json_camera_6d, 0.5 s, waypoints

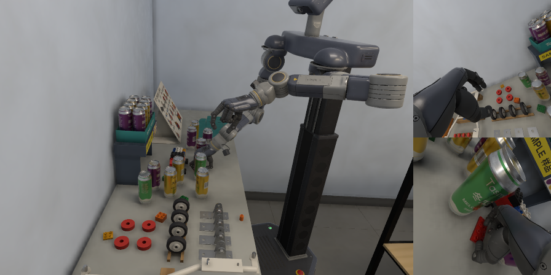R -26 159 1434, -9 82 56, -98 3 -20, 22, tips 17 21 107, 17 73 107, 7 43 74, -10 40 66, -21 39 59. L 52 -35 981, -42 86 29, 87 29 40, 41, tips 15 -19 124, 24 -75 126, 7 -75 126, -10 -40 66, -21 -39 60. Base. Camera 1568, 6 -91 -42
{"right": {"position": [-0.026, 0.159, 1.434], "rotation": [0.178, 0.569, -0.803, -0.980, 0.030, -0.196], "gripper": 0.022, "thumb": [0.017, 0.021, 0.107], "index": [0.017, 0.073, 0.107], "middle": [0.007, 0.043, 0.074], "ring": [-0.010, 0.040, 0.066], "little": [-0.021, 0.039, 0.059]}, "left": {"position": [0.052, -0.035, 0.981], "rotation": [-0.265, -0.416, 0.870, 0.870, 0.286, 0.401], "gripper": 0.041, "thumb": [0.015, -0.019, 0.124], "index": [0.024, -0.075, 0.126], "middle": [0.007, -0.075, 0.126], "ring": [-0.010, -0.040, 0.066], "little": [-0.021, -0.039, 0.060]}, "base": [0.000, 0.000, 0.000]}

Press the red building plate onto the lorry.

{"right": {"position": [-0.026, 0.163, 1.436], "rotation": [0.176, 0.569, -0.803, -0.981, 0.032, -0.192], "gripper": 0.017, "thumb": [0.017, 0.026, 0.107], "index": [0.017, 0.071, 0.108], "middle": [0.007, 0.044, 0.074], "ring": [-0.010, 0.041, 0.066], "little": [-0.021, 0.039, 0.059]}, "left": {"position": [0.052, -0.035, 0.981], "rotation": [-0.265, -0.416, 0.870, 0.870, 0.286, 0.401], "gripper": 0.042, "thumb": [0.014, -0.017, 0.124], "index": [0.024, -0.075, 0.126], "middle": [0.006, -0.075, 0.126], "ring": [-0.010, -0.040, 0.066], "little": [-0.022, -0.040, 0.059]}, "base": [0.000, 0.000, 0.000]}
